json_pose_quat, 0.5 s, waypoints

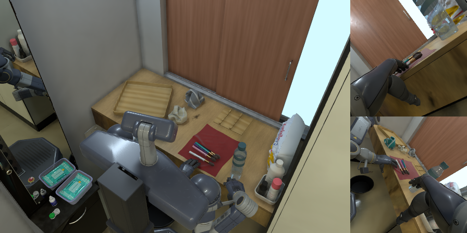R 288 -234 933, 15 14 -98, 71 67 20, 96, tips 15 -12 123, 21 106 124, 4 106 125, -13 107 122, -28 104 102. L 392 27 772, 67 -1 -74, -74 0 -67, 95, tips 15 8 124, 21 -102 125, 4 -102 125, -13 -101 122, -28 -101 104. Base. Camera -453 -498 2235, 55 43 -72, 60 -80 -1
{"right": {"position": [0.288, -0.234, 0.933], "rotation": [0.041, 0.393, 0.914, 0.095], "gripper": 0.096, "thumb": [0.015, -0.012, 0.123], "index": [0.021, 0.106, 0.124], "middle": [0.004, 0.106, 0.125], "ring": [-0.013, 0.107, 0.122], "little": [-0.028, 0.104, 0.102]}, "left": {"position": [0.392, 0.027, 0.772], "rotation": [0.252, -0.658, 0.662, -0.256], "gripper": 0.095, "thumb": [0.015, 0.008, 0.124], "index": [0.021, -0.102, 0.125], "middle": [0.004, -0.102, 0.125], "ring": [-0.013, -0.101, 0.122], "little": [-0.028, -0.101, 0.104]}, "base": [0.000, 0.000, 0.000]}

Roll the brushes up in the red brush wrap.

{"left": {"position": [0.389, 0.027, 0.770], "rotation": [0.250, -0.659, 0.662, -0.255], "gripper": 0.091, "thumb": [0.015, 0.008, 0.125], "index": [0.021, -0.098, 0.127], "middle": [0.004, -0.098, 0.126], "little": [-0.028, -0.100, 0.104]}}
